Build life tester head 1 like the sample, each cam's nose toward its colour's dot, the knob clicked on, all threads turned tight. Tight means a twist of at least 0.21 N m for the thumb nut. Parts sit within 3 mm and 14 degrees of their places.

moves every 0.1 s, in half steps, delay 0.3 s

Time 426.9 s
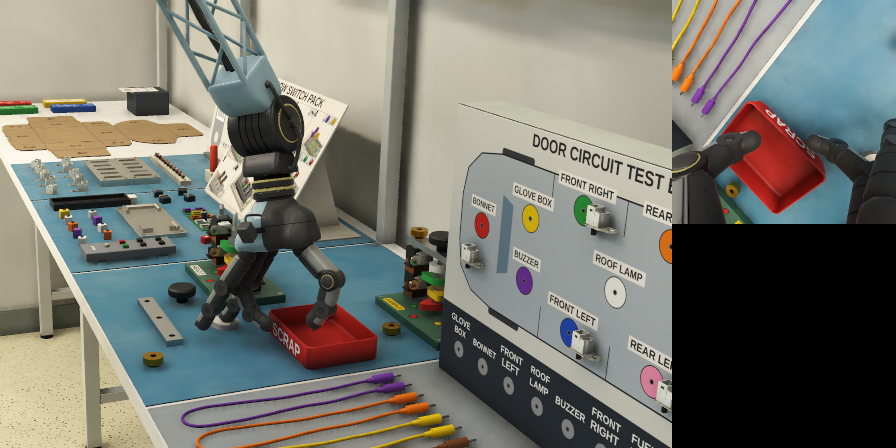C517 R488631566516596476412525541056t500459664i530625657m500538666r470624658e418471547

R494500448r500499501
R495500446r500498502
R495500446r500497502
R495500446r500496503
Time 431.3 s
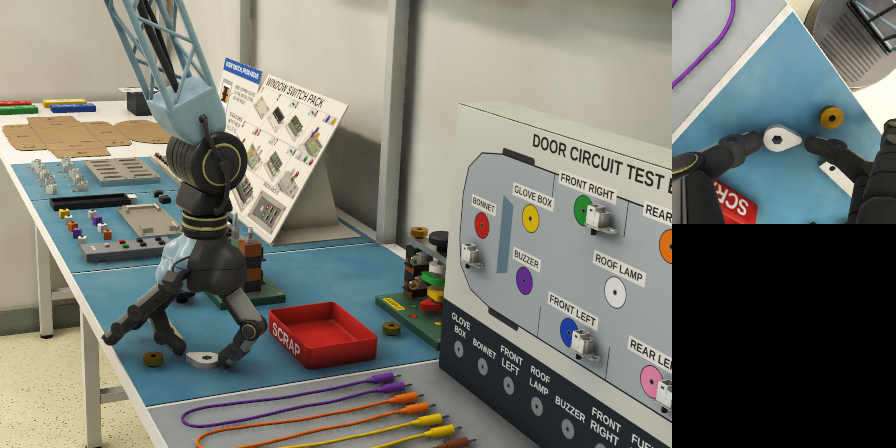C517 R459639554498600501406498535049t500462661i530624657m500534661r470625657e414468524

R500504500t500500502m500499500
Rt500505501i500497503m500490496r500496503
Rt500511499i500493506m500481492r500493506
Rt500516496i500493506m500476488r500493506
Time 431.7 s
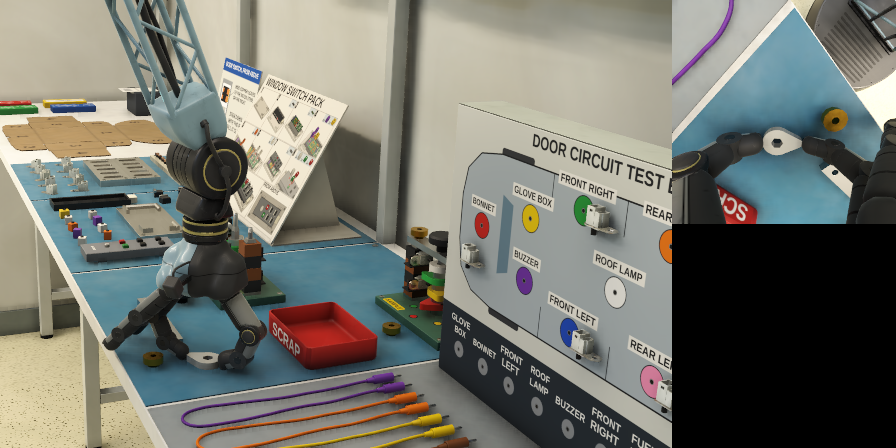C517 R459640554498600501406498535046t500463658i530624657m500532661r470625657e415468524

Rt500515496i500492506m500479491r500492506
Rt500514494i500492506m500480492r500492506
Ri500492506r500492506
R500502500t500514494i500492505r500492505
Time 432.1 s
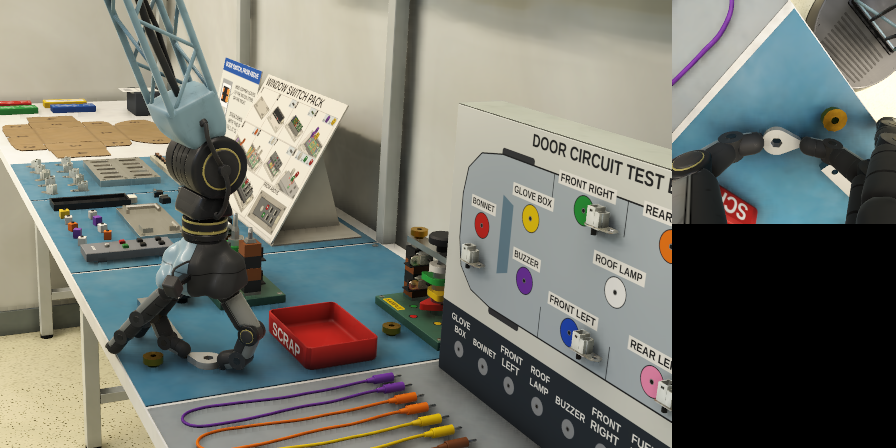C517 R459640554498600501406498535042t500464659i530618663m500529659r470618663e415468524

R500492500i500492505r500492505
R500480502r500492505
R500460510498508498500i500492505m500478490r500492505
R501444522498520498500t500513495i500493504m500476489r500492505
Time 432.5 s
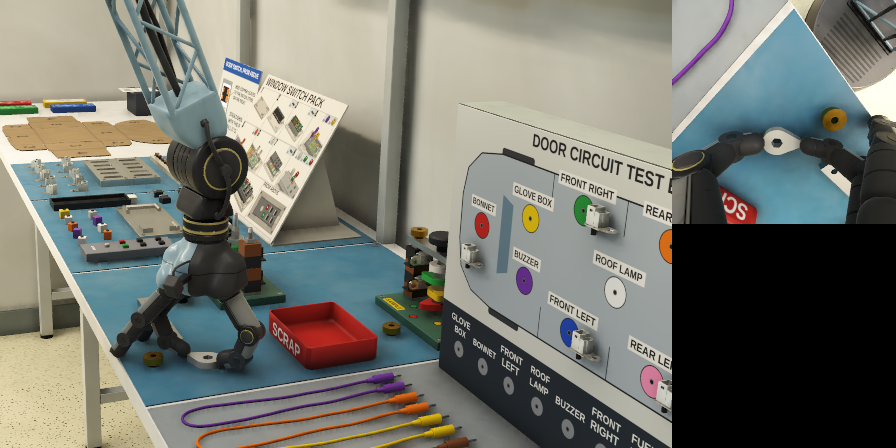C517 R459639554498600501406497535041t500465658i530609669m500530660r470609669e414468523

R503430554500544498500
R506424582500568500500
R507426596500580500500t500514495i500496502m500476488
R506430594500580500500
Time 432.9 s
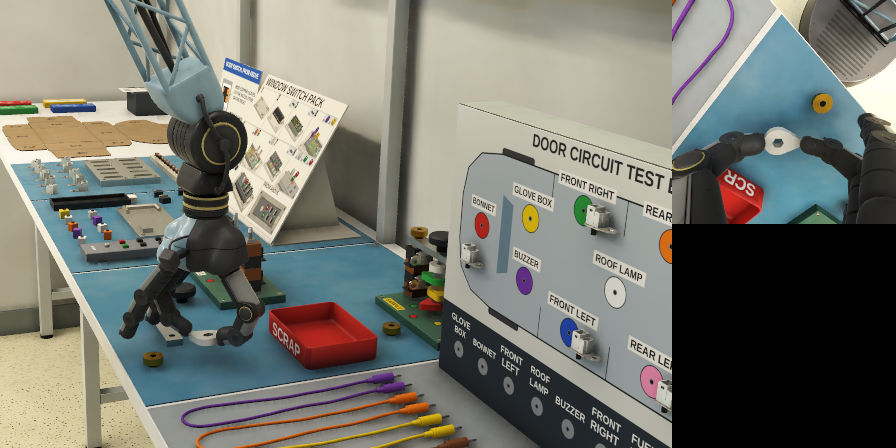C517 R459628559499600501413499550041t500465658i530601674m500530661r470600674e405462526

R506436588500578500500
R506438588500576500500
R506446586500574500500
R508460584500572500500
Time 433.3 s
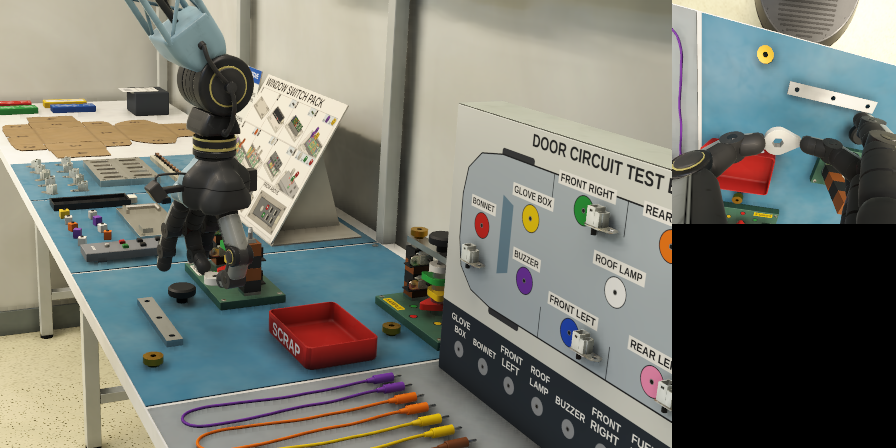C517 R460613579500600501454499589041t500465658i530598675m500530661r470599675e395458537

R508472582500572500500
R508482584500572500500
R506490584500570500500
R504498582500570500500
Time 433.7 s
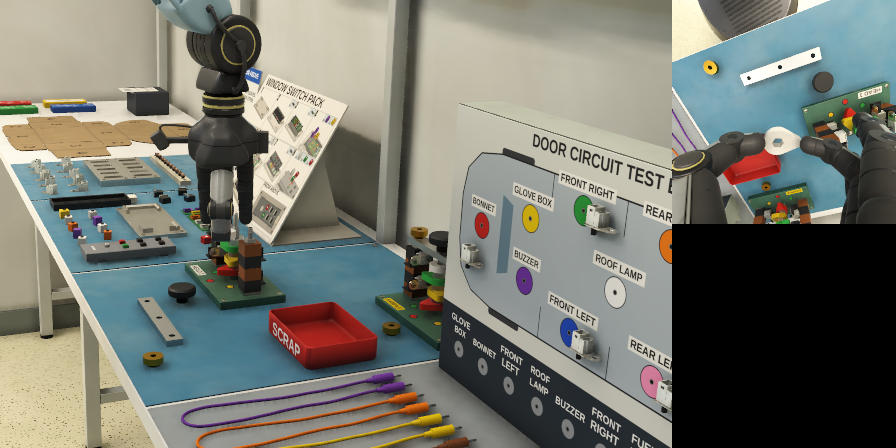C517 R462604597501600500506499600041t500465658i530597675m500530661r470599675e392458545

R506504582500572500500
R506504584500572500500
R508506586500572500500
R505506574500562500500
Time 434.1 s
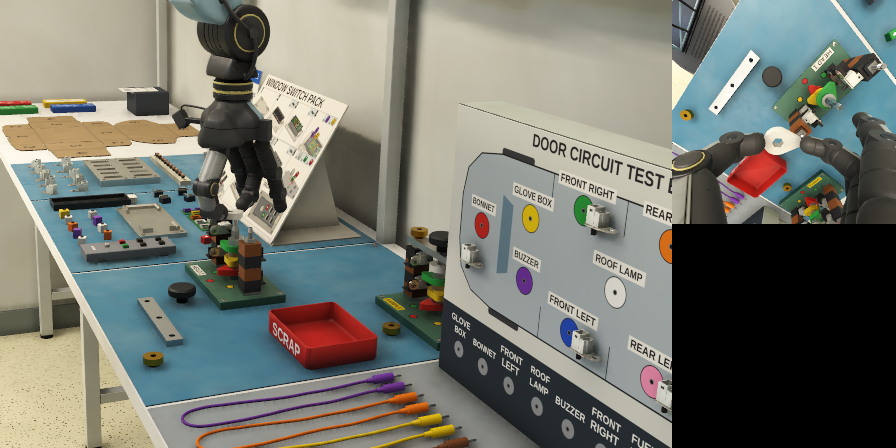C517 R463603614500600500555500584041t500465658i530597675m500530661r470599675e395461555

R503504556500548498500
R504502536500534498500
R501502524500520500500
R501502512500510500500i500498500m500476487
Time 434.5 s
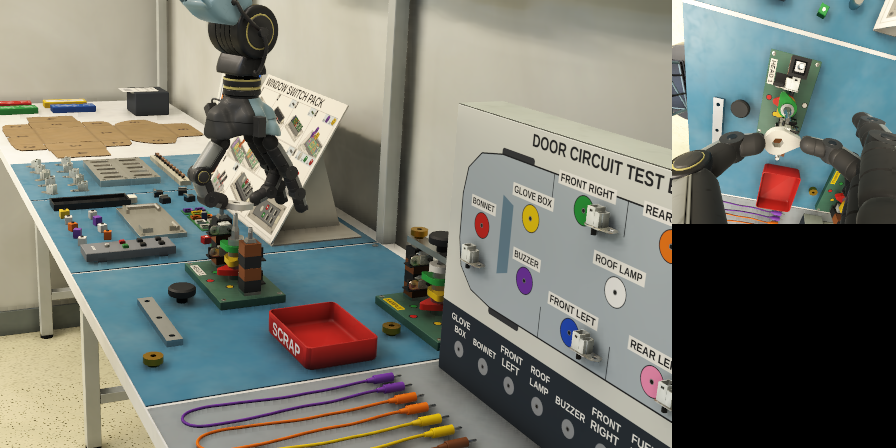C517 R464604629500600499586501551041t500465658i530597675m500530661r470599675e398465566

hold
hold
hold
hold
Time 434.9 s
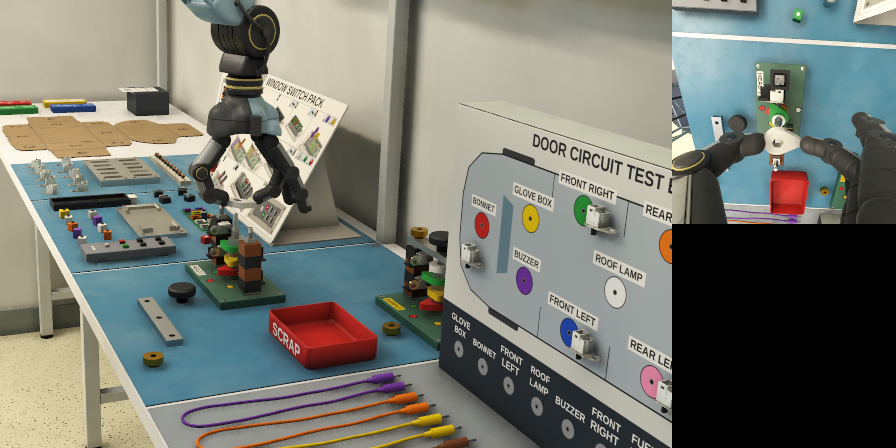C517 R464605633500600498591501542041t500465658i530595676m500530661r470599675e398466569

R498500498506496494500
R496502498512494489500
R494502498513494487500
R496504498513496487500
R498514500
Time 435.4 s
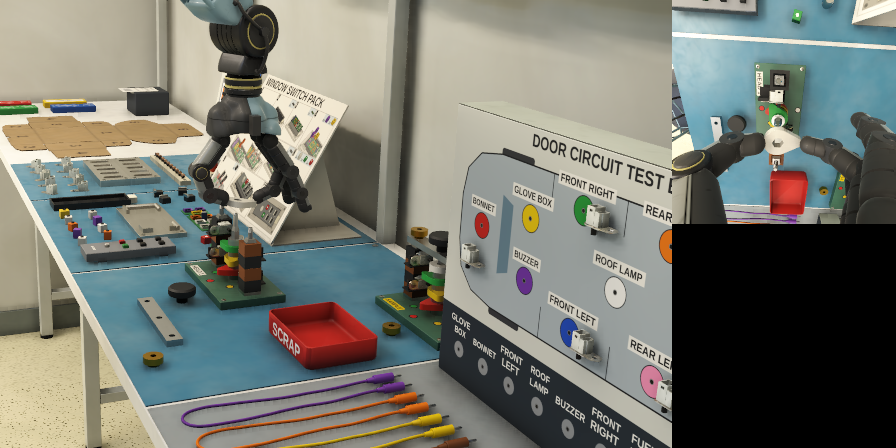C517 R464605633503600501590497544041t500465658i530595676m500530661r470599675e396464567

R498522500504498498500
R500532500
R500532500
R500528498
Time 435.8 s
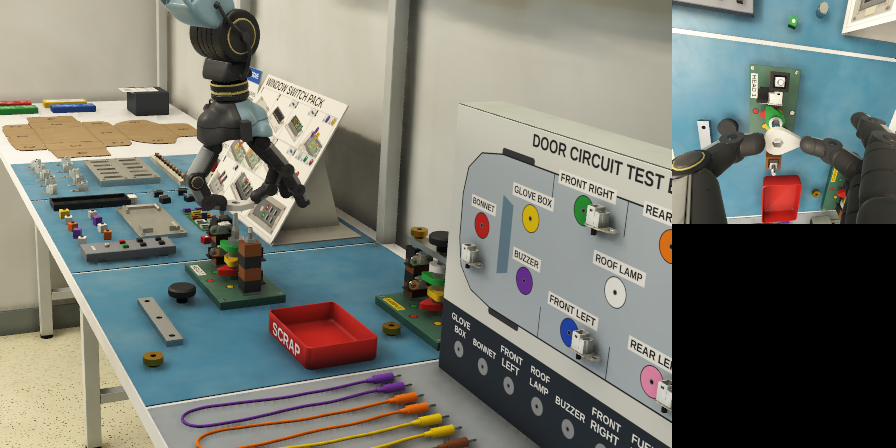C517 R463607632509599509588488546041t500465658i530595676m500530661r470599675e395463565

R500522500
R500520500
R500520500
R500520500
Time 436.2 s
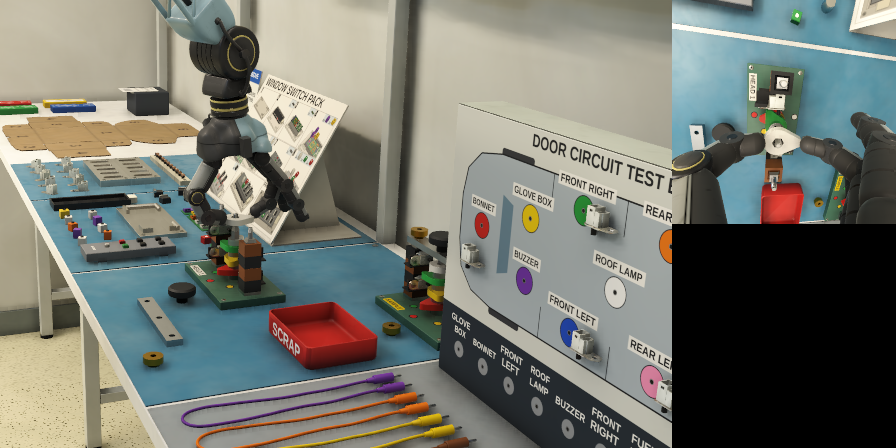C517 R463613633509599509588488546041t500465658i530595676m500530661r470599675e398465567

R500516500
R500510500
Rt500513495i500499501m500475486
hold
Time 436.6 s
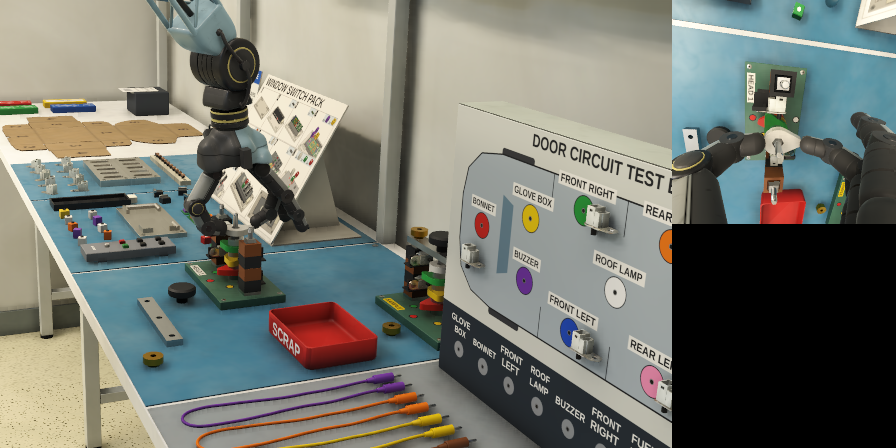C517 R463617633509599509588488546041t500465658i530595676m500530661r470599675e400466569

hold
Rt500507498m500487494
Rt500501500i500501499m500499500
Rt500499500i500501499m500501500
hold
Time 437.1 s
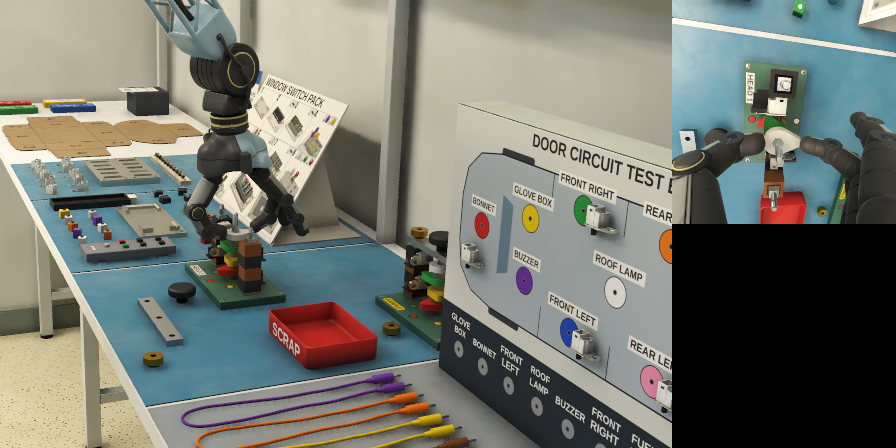C517 R463618633509599509588488546041t500465658i530595676m500530661r470599675e400467569

Rt500498500m500501500
Rm500502500
Rt500494504i500502499m500506501r500502499
Rt500490509i500514493m500509507r500513492
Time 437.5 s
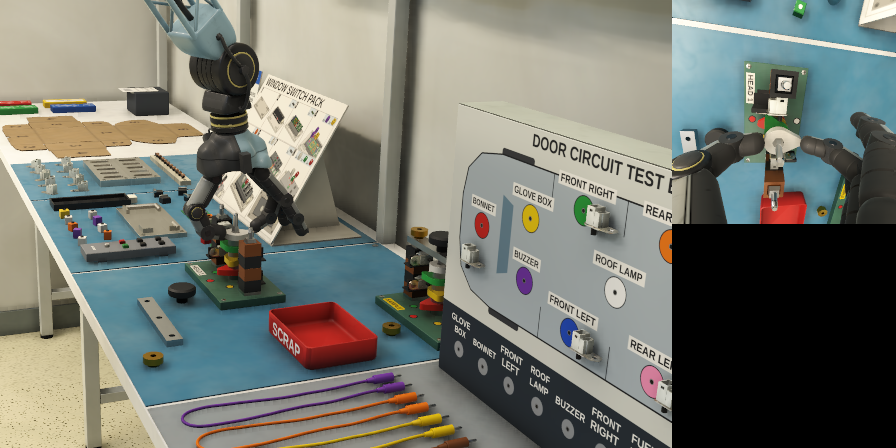C517 R463618633509599509588488546043t500464658i530595676m500530661r470599675e400467569

Rt500493508i500517491r500519487
Rt500499504i500521488r500519487
Rt500501501i500516489r500515489
Rt500500501i500512491r500509493
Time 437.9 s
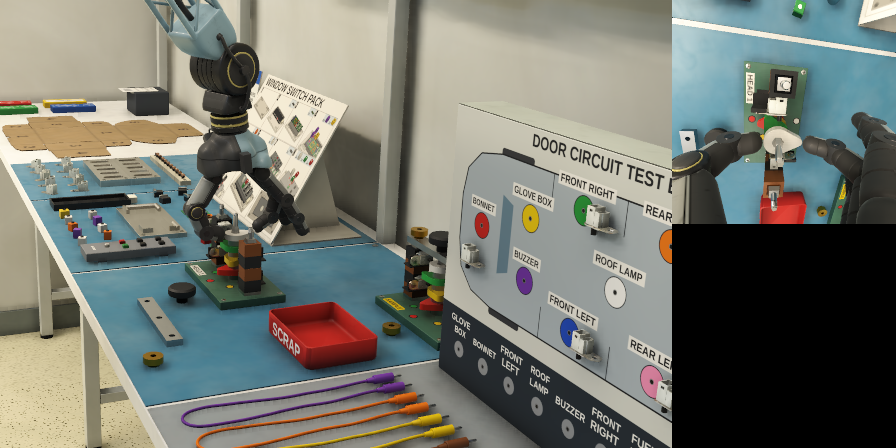C517 R463618633509599509588488546057t500457664i530602672m500537665r470605672e400467569

Rt500502499i500507494r500505496
R500498498t500502498r500502498
R500492498i500502498
R500484500i500503497
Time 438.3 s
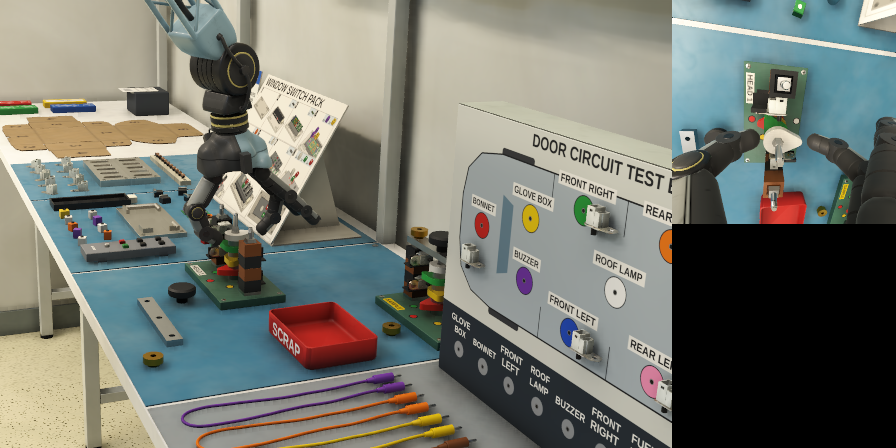C517 R463618633509599509588488546061t500456668i530622660m500540668r470623659e400467569

R498474498r500503497
R496466494
R487466471498502500500
R473474435496502502500
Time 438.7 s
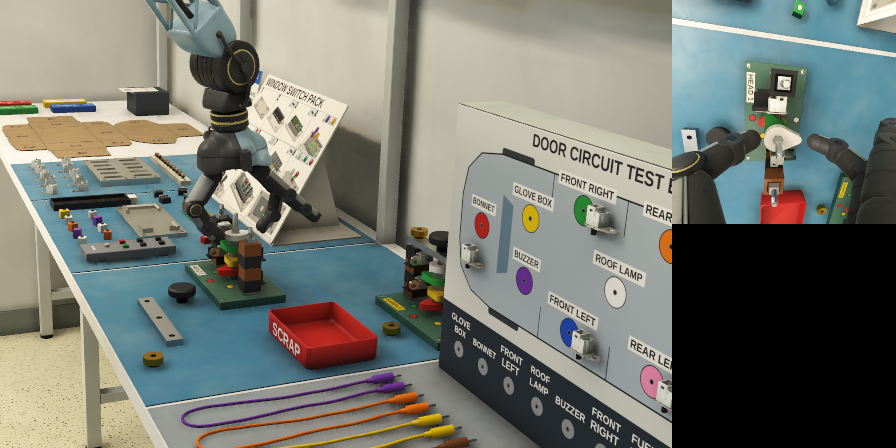C517 R463616633509599509588488546058t500458666i530622659m500540668r470622659e398465568

R460484406496502504500
R453492392496502506500
R451498390494504506500
R451498388492504506500
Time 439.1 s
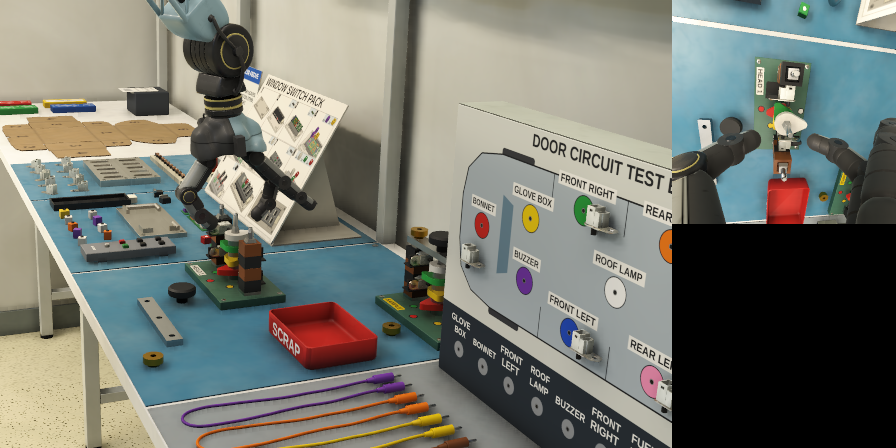C517 R459610623509599507588489545058t500459665i530622659m500540668r470622659e391460560

R453510392494502506500
R455530400494502506500
R464560418
R475582441496502504500
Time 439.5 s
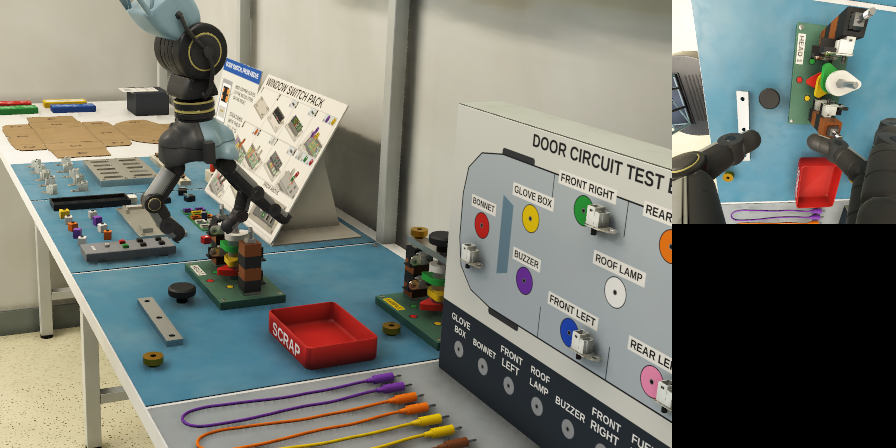C517 R449609600505600504590493544058t500459665i530622659m500540668r470622659e382455549

R484586463
R491568476496500502500
R491546484
R496528490
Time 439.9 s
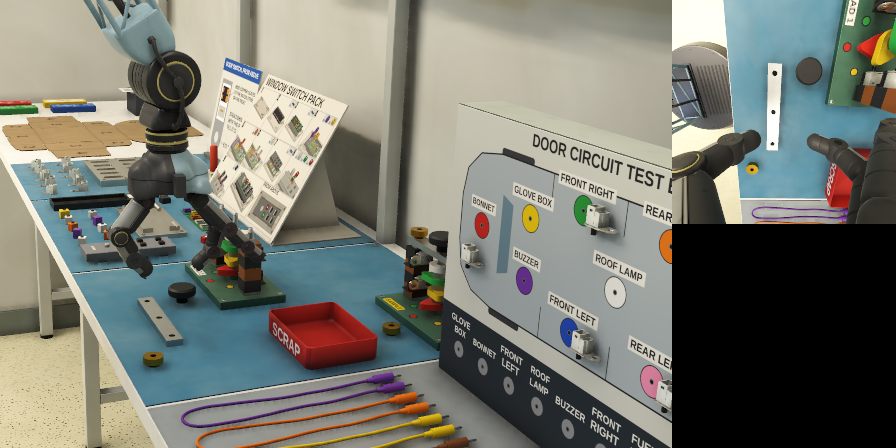C517 R443622585502600502590497543058t500459665i530622659m500540668r470622659e389457550

R498516494
hold
hold
hold
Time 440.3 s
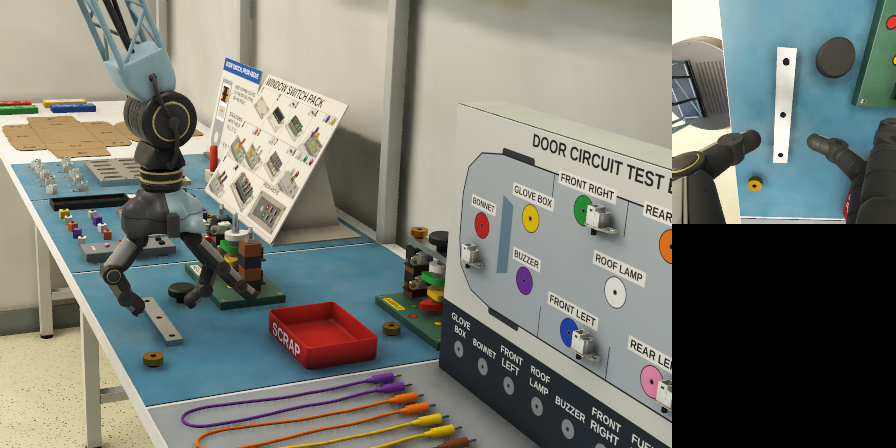C517 R441632582502600501590498543058t500459665i530622659m500540668r470622659e394460553

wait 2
R500506500500502500500t500503495i500503497m500496495r500502498
R500512500t500505493m500495493
R500522502m500495493
R500526502i500503497m500496496r500503497
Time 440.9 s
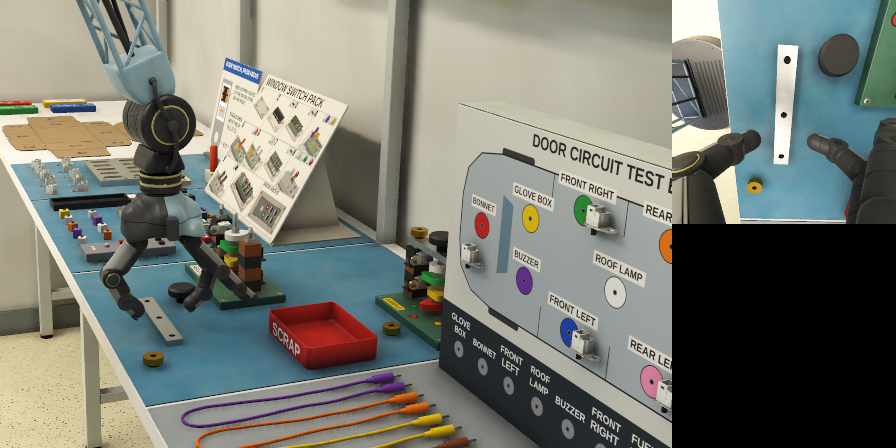C517 R441632582502600501590498543057t500459665i530622659m500539667r470622659e395460554

R500528500t500501498m500496498
R498526500m500496500
R500518500t500502500m500495500
Rt500503501m500495500
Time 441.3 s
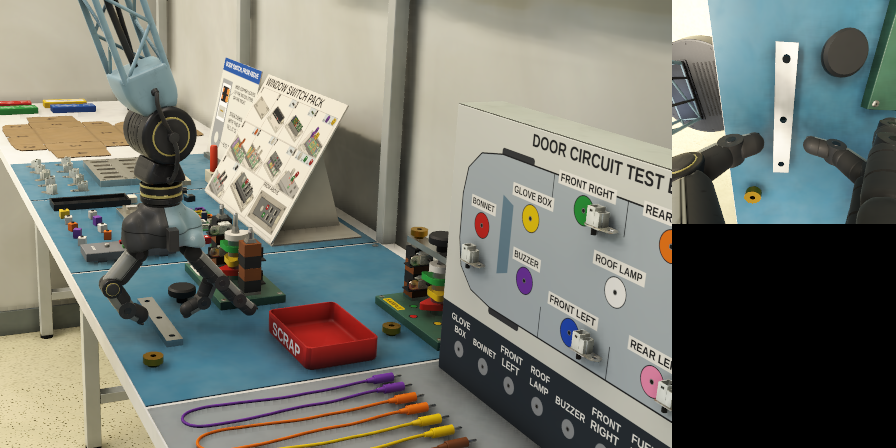C517 R441637582502600501591498542046t500464658i530621660m500533660r470621660e399463557

R500502500m500495500
Rt500503501m500495500
Rt500505500m500495500
Rt500506500m500495500
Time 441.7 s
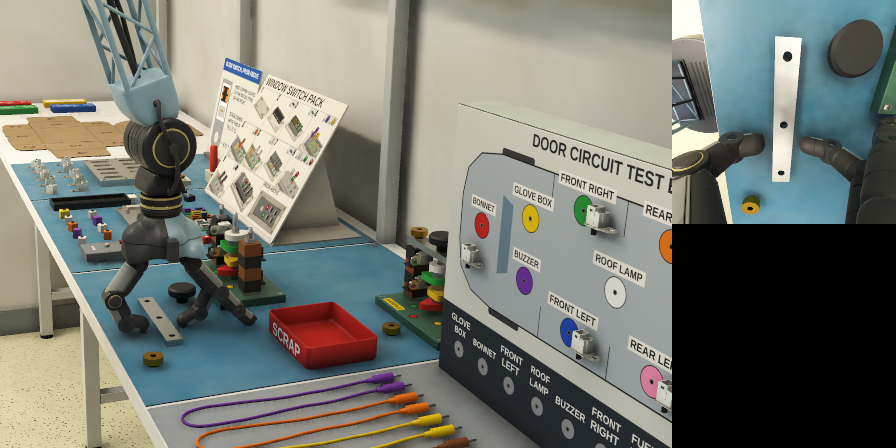C517 R441640582502600501591498542038t500466658i530621660m500527660r470621660e402464558

Rm500495500
Rt500504500m500495500
Rt500504500m500495500
Rt500504500m500499500
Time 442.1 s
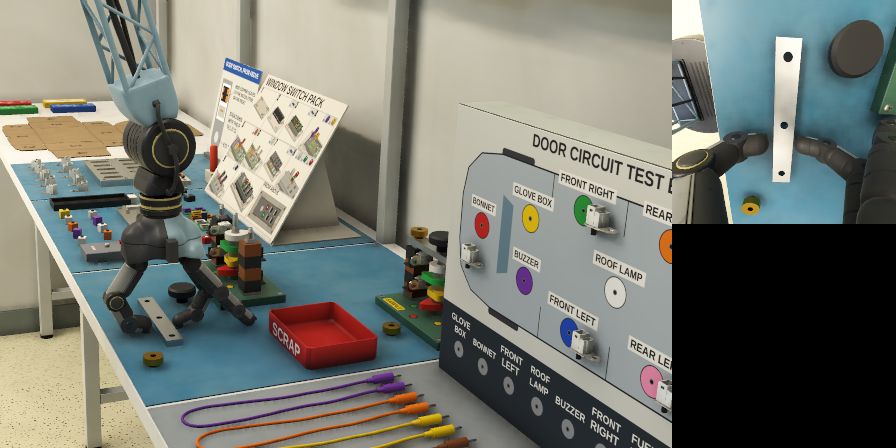C517 R441640582502600501591498542028t500471658i530621660m500522660r470621660e402464558

Rt500504500m500501500
Rt500500499m500499499
Rt500504497i500502498m500490495r500502498
Rt500509495i500498501m500481490r500498501
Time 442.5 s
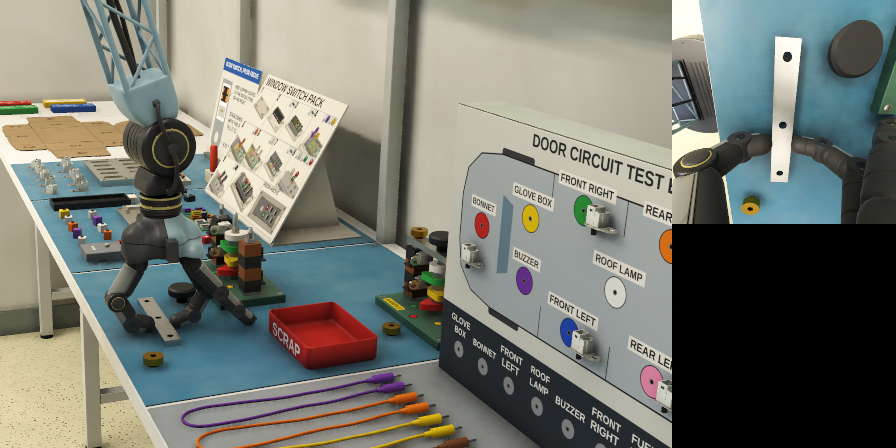C517 R441640582502600501591498542022t500474658i530621660m500519660r470621660e402464558

Rt500514493i500495504m500477487r500495504
Ri500493505m500480489r500493505
Rt500515493i500494504m500479489r500494504
Ri500495504r500495504
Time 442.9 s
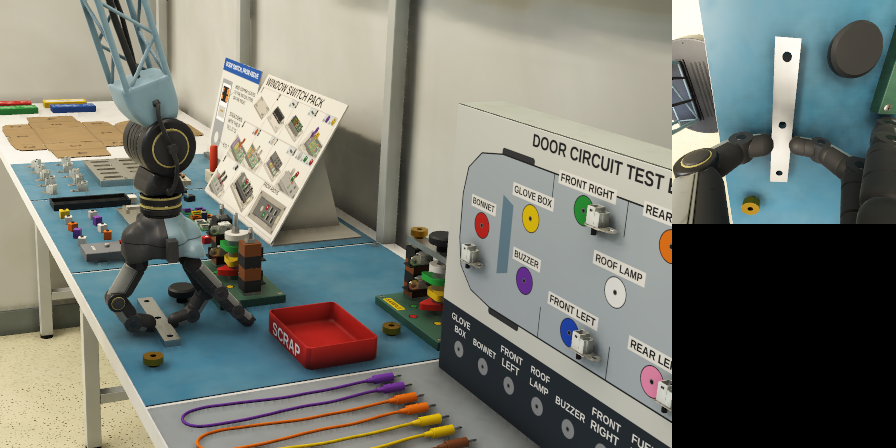C517 R441640582502600501591498542017t500475657i530617663m500516658r470617663e402464558

R498502498m500478488
R498494498i500498502m500478487r500498501
R498480498
R498460502
